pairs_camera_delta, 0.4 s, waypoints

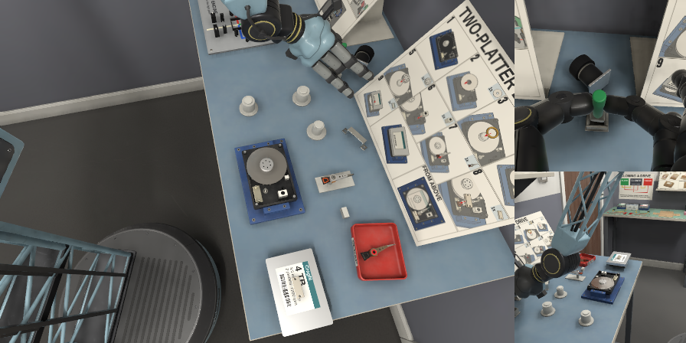R 227 -306 738, 80 5 60, 22 90 -37, 7, tips 0 -18 157, 30 95 176, 0 12 159, -30 103 173. Camera 658, -1 -37 -93

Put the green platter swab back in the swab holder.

position x=+1 y=+5 z=+10 grip=-7 thumb thumb_x=+0 thumb_y=+14 thumb_z=-7 index index_x=+0 index_y=+0 index_z=+0 middle middle_x=+0 middle_y=-21 middle_z=-13 ring ring_x=+0 ring_y=+5 ring_z=-3
